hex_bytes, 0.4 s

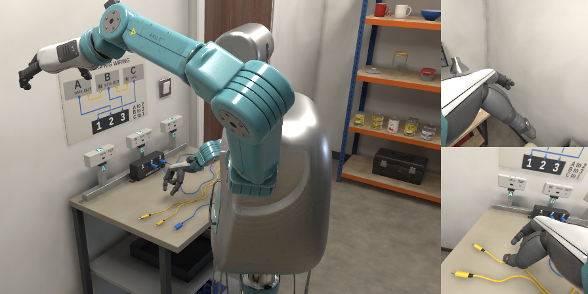R -179 777 1388, -38 85 -36, -69 0 72, 16, tips 15 25 124, 15 68 125, 7 44 74. L -327 210 832, -35 64 68, 89 1 45, 96, tips 15 12 123, 21 -106 124, 4 -106 125. Base. Camera 860, 1 39 92, 100 -2 0

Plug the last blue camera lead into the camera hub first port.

7B24828E195F8015AED65800800800800800800800800800800800800800800800000800800800800800800800800800800800800
